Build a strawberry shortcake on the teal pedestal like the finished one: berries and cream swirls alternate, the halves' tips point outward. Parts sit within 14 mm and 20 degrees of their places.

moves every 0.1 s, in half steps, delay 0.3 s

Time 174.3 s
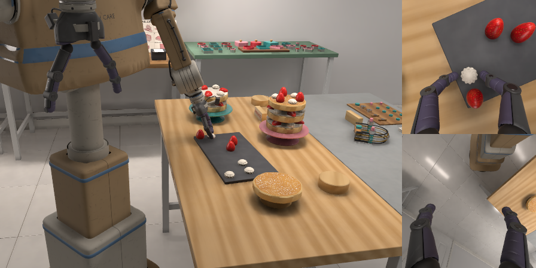C524 R449557418500600500560500580126t500426646i500574647e398481406 L513662620539592497494499400037t500527646i500473647e489585559

Lt500494500i500506500
Lt500497499i500504499
Lt500496498i500506498
Lt500495498i500507498
L500500502
L498486500
L498470500
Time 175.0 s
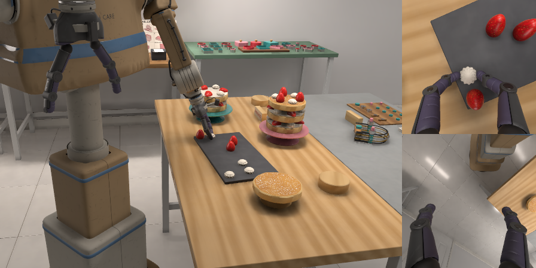C524 R449557418500600500560500580126t500426646i500574647e398481406 L513662620539592497494500400030t500522646i500476647e489585559

L497454504500496500500
L497440510500488502500
L492424529499472504500
L487414547499458504500
L487420557497448504500
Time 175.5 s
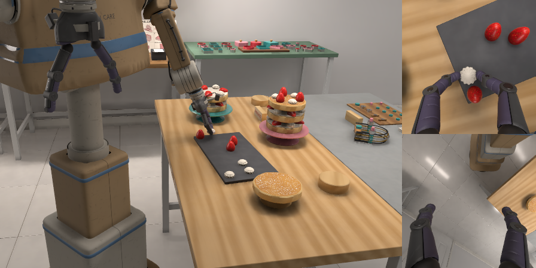C524 R449557418500600500560500580126t500426646i500574647e398481406 L513653621538592499498500400028t500521646i500476647e488585556

L486430563497442504500e443526542
L486440567500440502500e444524552
L486448565500442500500
L486456567500440500500
L483460570500438500500
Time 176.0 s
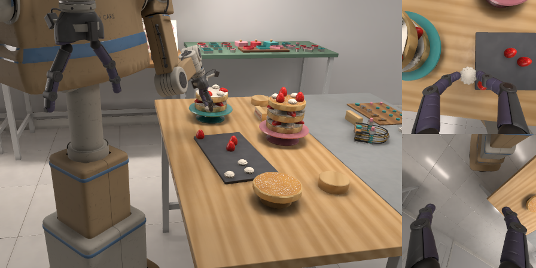C524 R449557418500600500560500580126t500426646i500574647e398481406 L509633637530594515545500411028t500521646i500476647e473591565

L483466574502440498500
L482470576502440498500
L481476582503440496500
L480484590505442497500
L480494594505448497500
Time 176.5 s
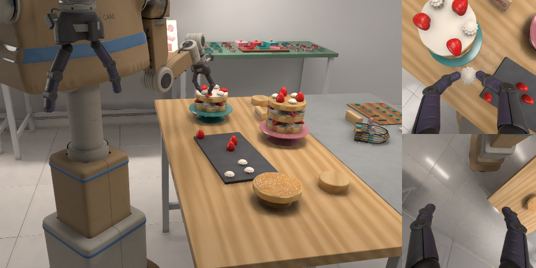C524 R449557418500600500560500580126t500426646i500574647e398482406 L505624656517594530586501449028t500521646i500476647e460593587

L480506590504456499500
L484522562504470499500
L489536535504482499500
L494536511
L498530502
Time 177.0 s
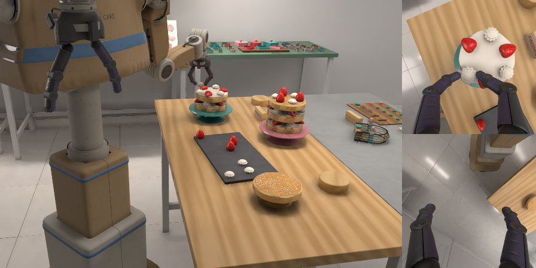C524 R449557418500600500560500580126t500426646i500574647e398482406 L500624678504593537599500488028t500521646i500476647e461588603

L496518497
hold
hold
hold
hold
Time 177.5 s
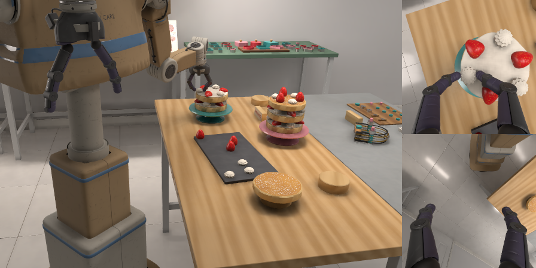C524 R449557418500600500560500580126t500426646i500574647e398482406 L499632681503592539600500493028t500521646i500476647e464588602

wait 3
Lt500498499i500503499
L496496499t500500501i500501500
Lt500502500i500498500
Lt500504500i500496500
Lt500512499i500489500
Li500491500
Lt500507500i500495500
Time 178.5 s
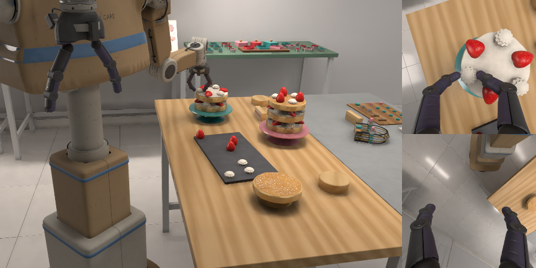C524 R449557418500600500560500580126t500426646i500574647e398482406 L499632681503592539600500493031t500523647i500475647e464588602

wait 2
L498496500
L498494500
L498490500
L498482500
L498470500
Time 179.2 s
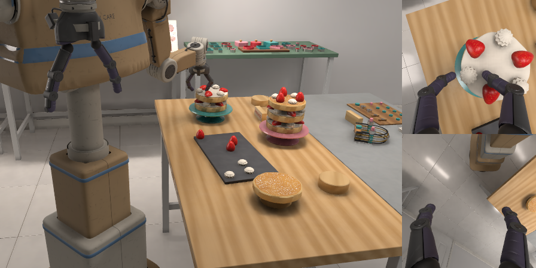C524 R449557418500600500560500580126t500426646i500574647e398482406 L499631681503592539600500493050t500533646i500467647e463588602

L496462499
L496456499
L498462500
hold
hold
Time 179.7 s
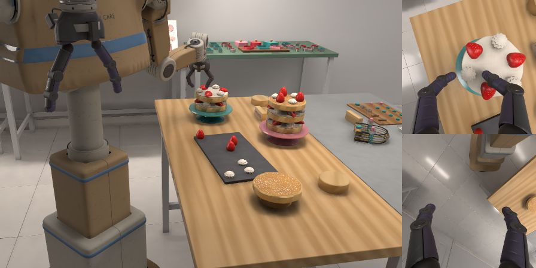C524 R449557418500600500560500580126t500426646i500574647e398482406 L499625680503592539600500493050t500533646i500467647e461587605

hold
hold
L506478489500502500500t500512500i500489500
L516460474500504500500t500524500i500477500
L536466447500510500500t500533500i500466500
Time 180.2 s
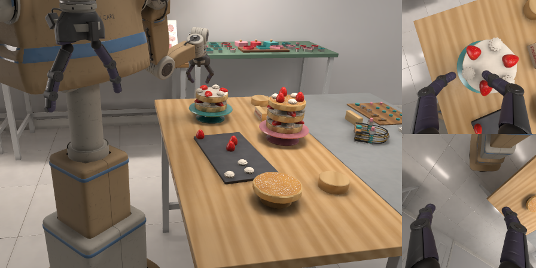C524 R449557418500600500560500580126t500426646i500574647e398482406 L499622680503592539600500493050t500533646i500467647e461587606

L557482420500518500500t500535497i500461496
L570492401498524500500t500536489i500461487
L570498397498528500500t500530485i500469485e500506484
L569500393498532498500t500517489
L567502391498536498500t500506494
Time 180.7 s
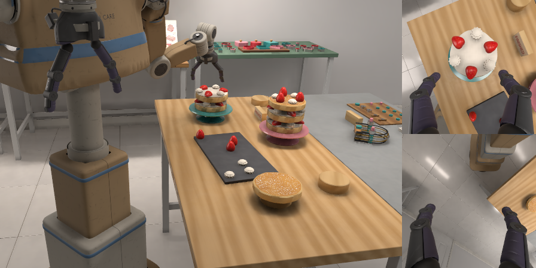C524 R449557418500600500560500580126t500426646i500574647e398482406 L512616664507592539598501481126t500578644i500423644e457586608

L563504388498538500500t500503497
L560504388498540500500
L556504385498544498500
L554506385498546498500t500500499
L551508380498546500500
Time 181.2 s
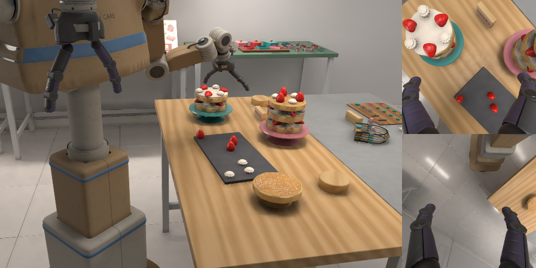C524 R449557418500600500560500580126t500426646i500574647e398481406 L531617634519592534587501450126t500596631i500404633e458587605

L549506380498548500500
L547508380496548497500
L543510379496548497500
L538510380498548500500
L537510376498548500500
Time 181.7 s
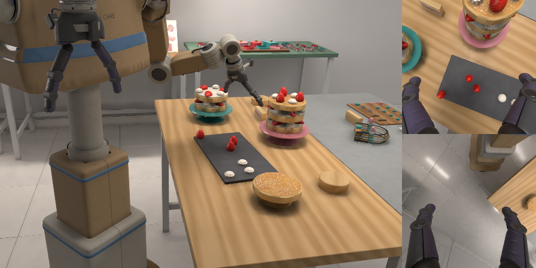C524 R449557418500600500560500580126t500426646i500574647e398481406 L545620602531592523558501418126t500596630i500404633e464589599

L533510378498546498500
L531512373498546498500
L527512377498544500500
L525514374498544500500
L523514374498540500500
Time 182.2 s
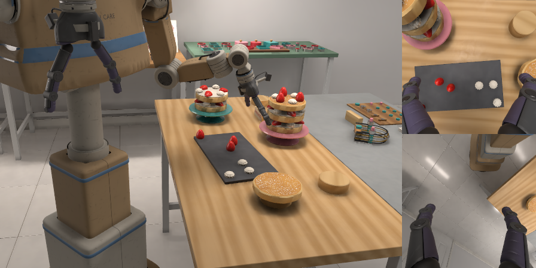C524 R449557418500600500560500580126t500426646i500574647e398481406 L555624569538592508519501402126t500596630i500404633e474591589

L521514372496538497500
L517516373496534497500
L513518375498530500500
L511522384498524500500
L510528394498520500500
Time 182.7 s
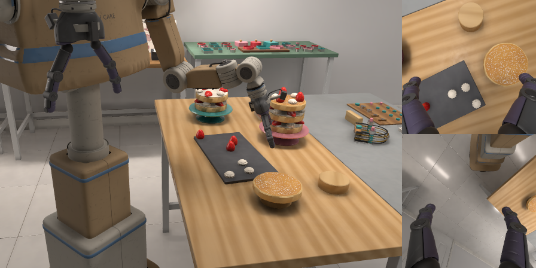C524 R449557418500600500560500580126t500426646i500574647e397481406 L562629534538592494483500401126t500596630i500404633e483589574

L507538430498514498500
L501542466e513492482
L500526490
L500508500498502500500
hold
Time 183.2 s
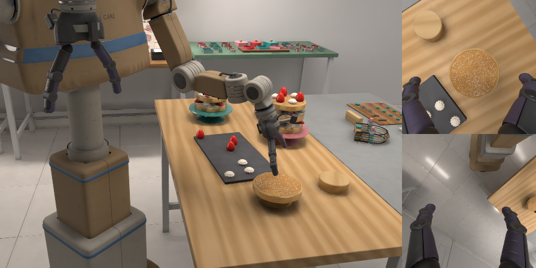C524 R449557417500600500560500580126t500426646i500574647e397481406 L564637511537592489468501405126t500596630i500404633e490585562

hold
hold
hold
L499496504
hold
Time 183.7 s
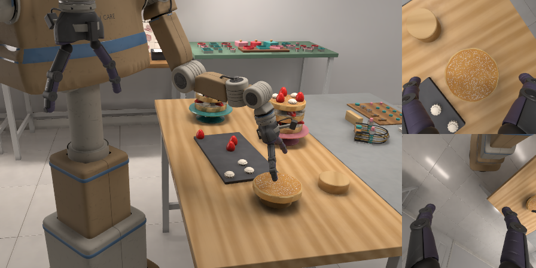C524 R449557418500600500560500580126t500426646i500574647e397481406 L565640510537592487468500405126t500596630i500404633e491585562

hold
hold
L496516501
L494534499
L492546497
L492552497
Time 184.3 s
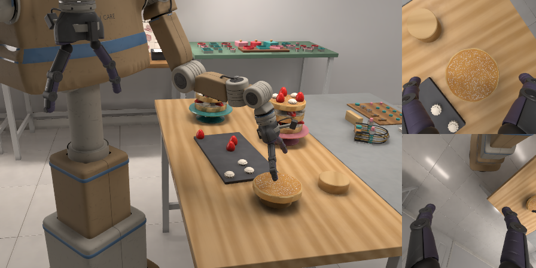C524 R449557418500600500560500580126t500426646i500574647e397481406 L565641511537592487468500405126t500596630i500404633e490585562

L494550499
L496544499
L496532501
L498520502
L498508502
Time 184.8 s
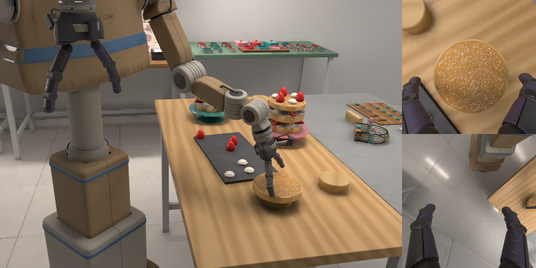C524 R449557418500600500560500580126t500426646i500574647e397481406 L564654510537592488468500405126t500596630i500404633e490585560

hold
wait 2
Lt500497503i500505503
hold
Lt500497503
Lt500496503i500504502
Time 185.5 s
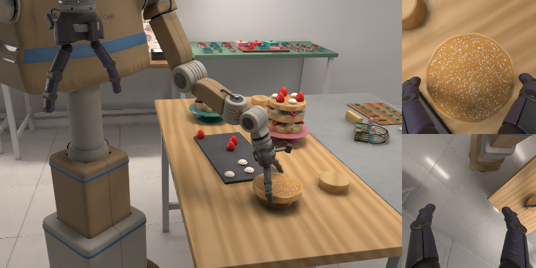C524 R449557418500600500560500580126t500426646i500574647e397481406 L563658510537592487468500405126t500596631i500405633e491584559

Lt500496503i500503502
Lt500496503i500506504
Lt500497503
Lt500497503i500505504
Lt500496503i500504503
Lt500494504i500504503
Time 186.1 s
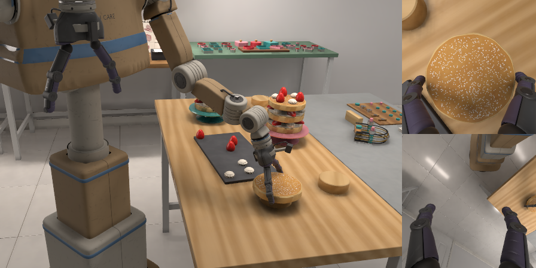C524 R449557418500600500560500580126t500426646i500574647e397481406 L563658510537592487468500405126t500589636i500412638e491584559

Lt500494504i500506504
Lt500499500i500502501
Lt500498501i500508504
Lt500496501i500511504
Lt500494503i500510504
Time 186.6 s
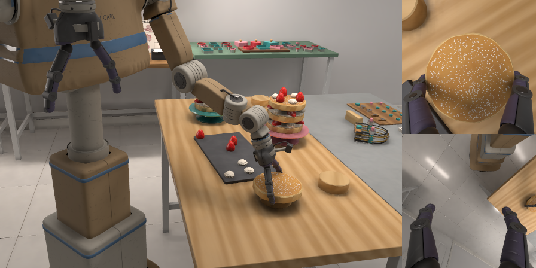C524 R449557418500600500560500580126t500426646i500574647e397481406 L563658510537592487468500405126t500584640i500416641e491584559

hold
Lt500493504
Lt500493504i500509504
Lt500492504i500511505
Li500513505
Lt500492504i500514506
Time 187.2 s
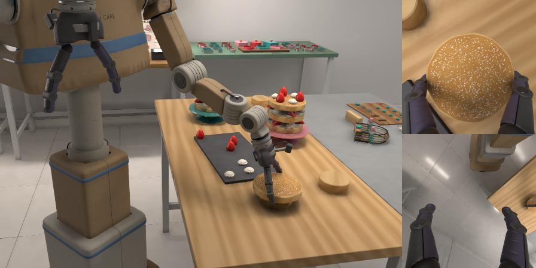C524 R449557418500600500560500580126t500426646i500574647e397481406 L563658510537592487468500405126t500583641i500420642e491584559

hold
L498496502
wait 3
Lt500491504i500512504
hold
L500496502
hold
Li500512505
L498496502
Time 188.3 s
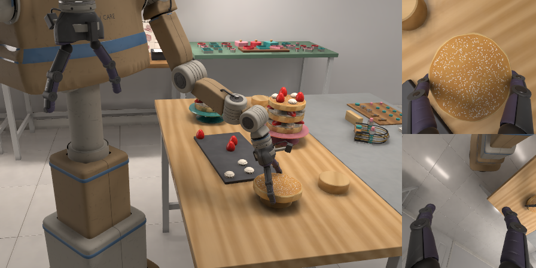C524 R449557418500600500560500580126t500426646i500574647e397481406 L563658510537592487468500405126t500580643i500423644e491584559

L498494502
hold
Lt500490504i500515505
L498494502t500487505i500517505
L498492502
L498492502
hold
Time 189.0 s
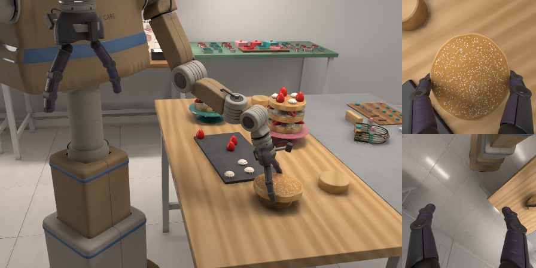C524 R449557418500600500560500580126t500426646i500574647e397481406 L563658510537592487468500405126t500577644i500426646e491584559

hold
L498484502
L498470502t500492503i500514505
L498458502500498500500
L497446504t500493503i500513504
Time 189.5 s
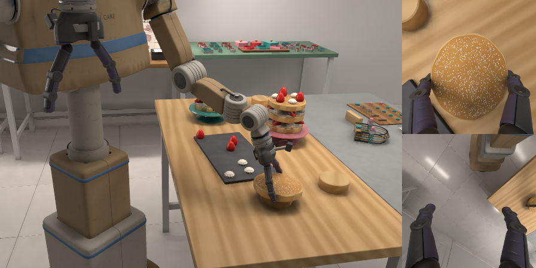C524 R449557418500600500560500580126t500426646i500574647e397481406 L563657510537592487468500405126t500575645i500427646e491584559

L497430508500494500500i500512504
L496416512500490500500
L493412519500488500500i500511503
L489416531500488500500
L485420544500486500500
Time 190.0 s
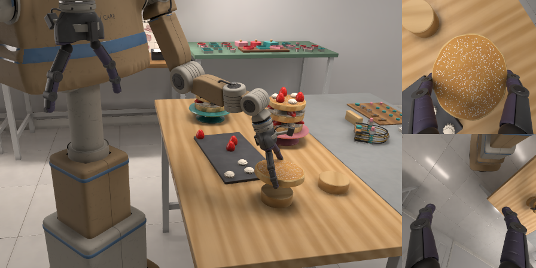C524 R449557418500600500560500580126t500426646i500574647e397481406 L563640511538592489472500404126t500574646i500429647e489586562

L483432556502484500500
L480448568502482502500
L476464577500480502500
L475478585500478500500e480508550
L474486589502478500500
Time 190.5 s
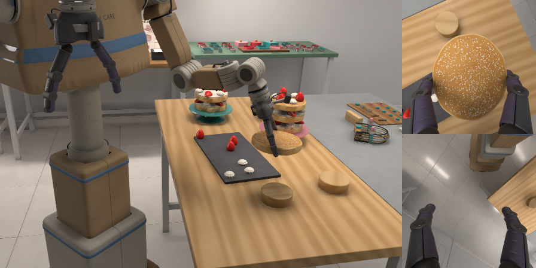C524 R449557418500600500560500580126t500426646i500574647e397481406 L559621524539592494485500401126t500574646i500430647e489587572

L475490587502478500500
L474492589502476500500
L474494589502476500500
L474494589500476500500
L475494585500476500500
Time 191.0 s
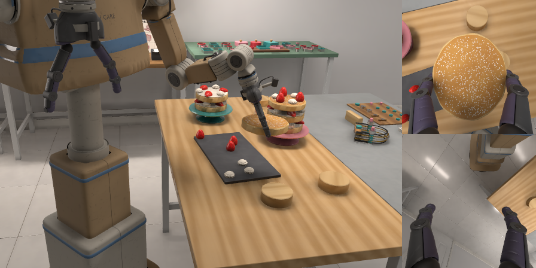C524 R449557418500600500560500580126t500426646i500574647e397481406 L552618547539592502506500400126t500574646i500430647e482589587

L475494587502474500500
L475494587502474500500
L475494585502474500500
L473494585502474500500
L473494587500474500500
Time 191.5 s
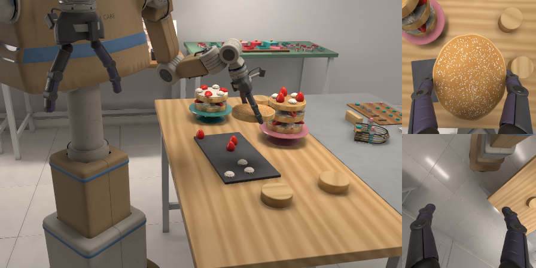C524 R449557418500600500560500580126t500426646i500574647e397481406 L546617571538592511529499404126t500573646i500430647e472588600

L473496587500474500500
L475494585502474500500
L475494587502472500500
L475496585502474500500
L475496587502474500500
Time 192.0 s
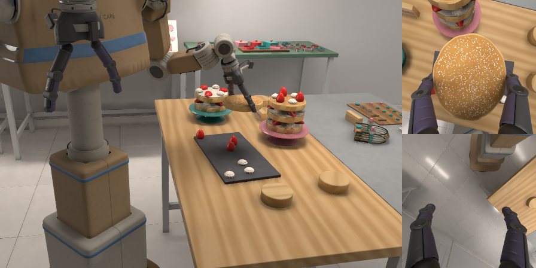C524 R449557418500600500560500580126t500426646i500574647e398481406 L539616595534592519551499414126t500573646i500430647e461587606

L475494587502474500500
L473494587502474500500
L472496589502474500500
L475496585502478500500
L475496585502478500500
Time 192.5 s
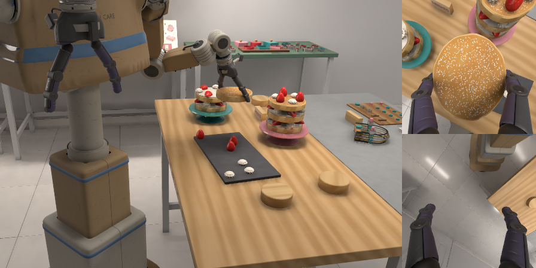C524 R449557418500600500560500580126t500426646i500574647e398481406 L533616616529592526569499427126t500573646i500430648e456586607

L475496587502478500500
L475494587502478500500
L475496587502480500500
L475496587502480500500
L475496587502482500500
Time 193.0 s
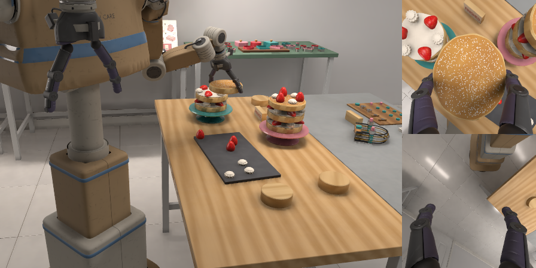C524 R449557418500600500560500580126t500426646i500574647e398481406 L525615642522592532584500445126t500573646i500430648e456587605

L475496585502484500500
L475498587500484500500t500495501i500510503
L475500587502486500500
L478504582502488500500
L479508572502490500500
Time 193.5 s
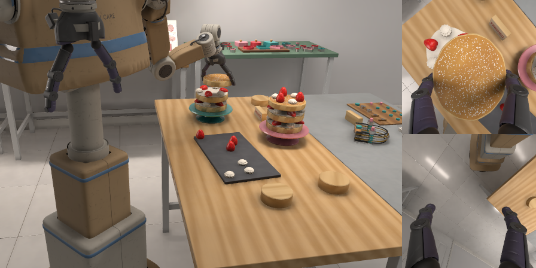C524 R449557418500600500560500580126t500426646i500574647e398481406 L518616666516592535592499460126t500573646i500430648e464586606

L484518552502492500500
L489526533
L496526514
L500520502
L498510498
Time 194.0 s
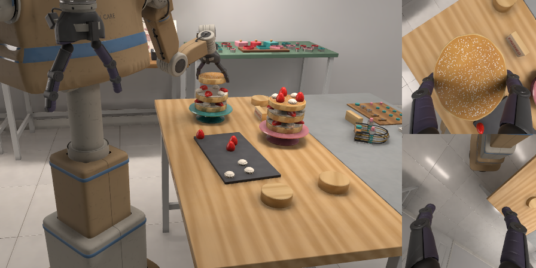C524 R449557418500600500560500580126t500426646i500574647e398482406 L513620682513592536595499467126t500573646i500431648e473584608

hold
hold
hold
hold
hold
L496496499
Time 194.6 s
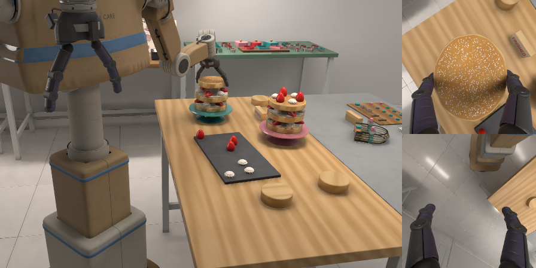C524 R449557418500600500560500580126t500426646i500574647e398481406 L513624683513592537594500467126t500573646i500431648e475585606

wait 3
L496500499
L494504501
L494506501
L496506501
L496508499
L498508500
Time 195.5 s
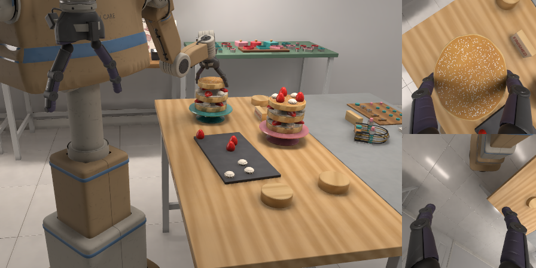C524 R449557418500600500560500580126t500426646i500574647e398481406 L513625684513592537594500467126t500573646i500431648e476585606

L498506500
L496506499
hold
L498494500
L498494500
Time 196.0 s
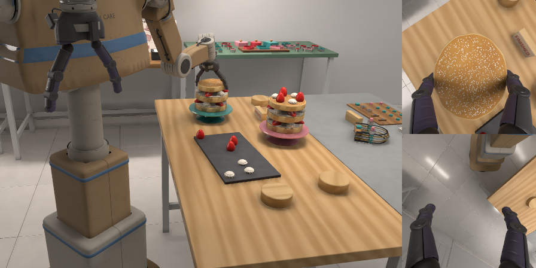C524 R449557418500600500560500580126t500426646i500574647e398481406 L513628684513592537594500467126t500573646i500431648e477585605

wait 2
Lt500494503i500508503
hold
Lt500496502i500505502
Lt500499500i500502500
Lt500501499i500499500
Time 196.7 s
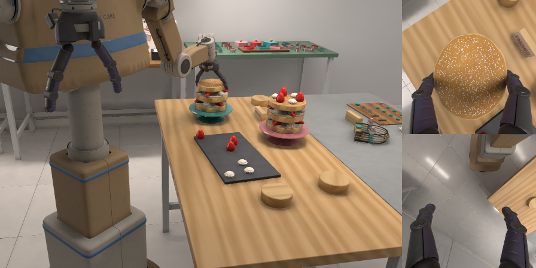C524 R449557418500600500560500580126t500426646i500574647e398481406 L513628684513592537594500467126t500574646i500430648e477585604

Lt500503499i500497499
Lt500506497i500493497
Lt500519488i500479487
Lt500521485i500477485
Lt500515489i500482488
Lt500505495
Li500497498
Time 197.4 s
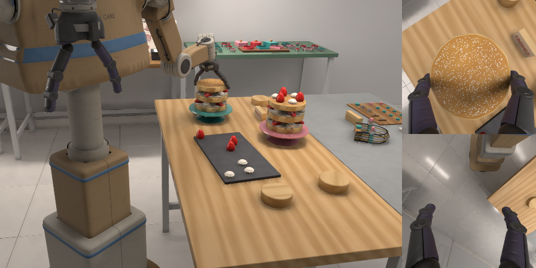C524 R449557418500600500560500580126t500426646i500574647e398481406 L513628684513592537594500467126t500591636i500413639e477585604

Lt500499501
Lt500499501
L496496501
L496488499
L498476500
L498462500
L496450499
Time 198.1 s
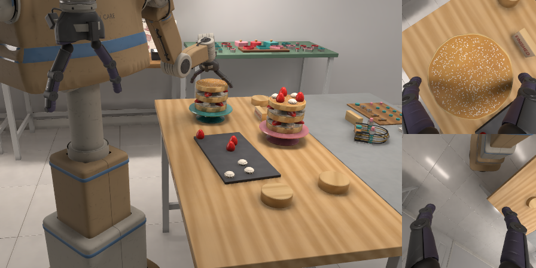C524 R449557418500600500560500580126t500426646i500574647e398481406 L513628684513592537594500467126t500596632i500405633e477585605

L496442501
L498450500
L498470500
hold
hold
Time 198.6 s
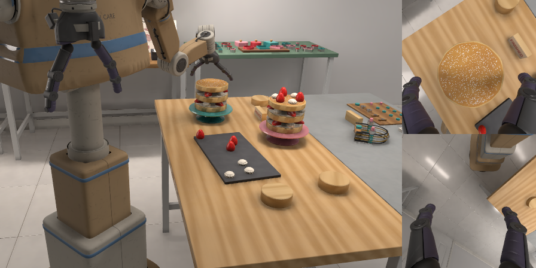C524 R449557418500600500560500580126t500426646i500574647e398481406 L513616684513592537595500467126t500596632i500405633e472583611

L504498472500502500500t500497502i500503501
L511498443500508500500t500487510i500512509
L515500415498516502500i500512508
L520502398496522501500t500488509i500511508
L523504386496530501500t500488507i500514508
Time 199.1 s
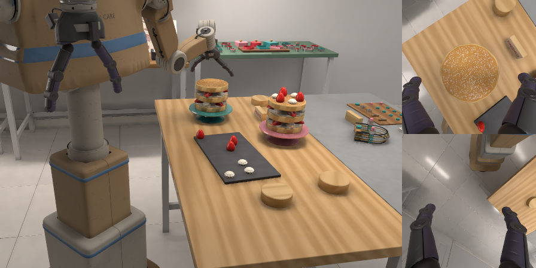C524 R449557418500600500560500580126t500426646i500574647e398481406 L514614680513592537594500466126t500594633i500407634e469584610

L527508379496536501500t500489505i500513506
L527512377493540503500t500490503i500513504
L524512380493544503500t500493501i500511502
L527516375493548505500i500513501
L527518377495548505500t500497500i500512500
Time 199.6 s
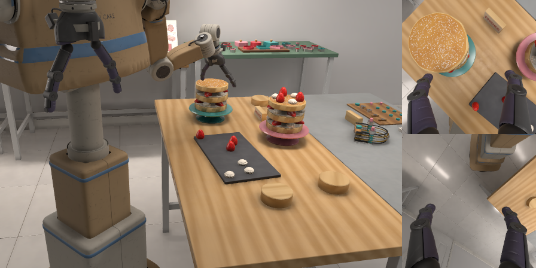C524 R449557418500600500560500580126t500426646i500574647e398481406 L520616654519593532584501446126t500576645i500423645e459588604

L529520379495550503500t500493500i500511500
L528522381493552503500t500490500i500511500
L529526379495554505500t500491500i500511500
L529528379497552506500t500492500i500511500
L528530381497550506500t500493500i500511500
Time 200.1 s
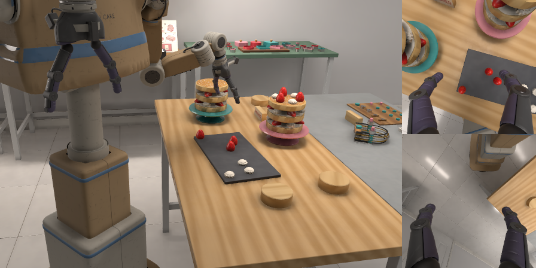C524 R449557418500600500560500580126t500426646i500574647e398481406 L529622617526595517550502413105t500565647i500443647e455591593

L526532381495550505500t500493500i500511500
L528534383495546505500t500492500i500512500
L528536385497544504500t500491500i500505500
L528542385499540504500t500491500i500505500
L528546385499536504500t500491500i500503500
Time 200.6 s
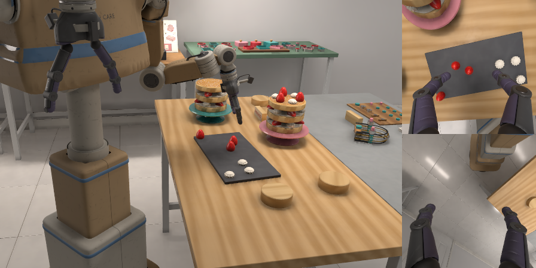C524 R449557418500600500560500580126t500426646i500574647e398481406 L536630587524597504509502400079t500553647i500458647e458593586

L526546395498530502500t500492500
L520548410498522502500t500500499
L513552441498514500500t500497499i500508499
L506550471498508500500t500495500i500501500
L499528492t500495500i500505499
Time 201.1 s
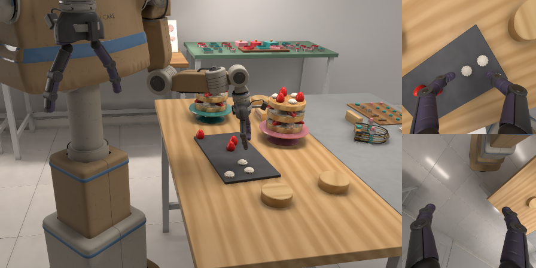C524 R449557418500600500560500580126t500426646i500574647e397481406 L545644554519598495473501404056t500539647i500466647e469593573

Lt500496500i500497500
hold
L500498502
L500502502t500495500i500505500
L500520502i500505500
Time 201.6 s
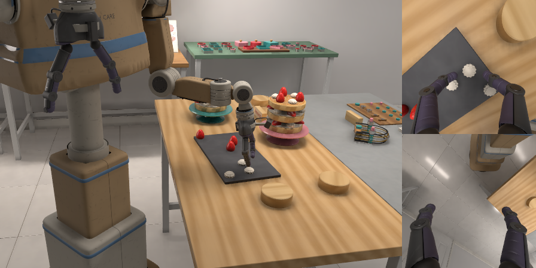C524 R449557418500600500560500580126t500426646i500574647e397481406 L546652548519598494468500405049t500534646i500469646e470592569

L498540502t500495500
L498542502t500495500i500505500
L498534502t500495500i500505500
L498520502t500495500i500505500
Lt500495500i500505500
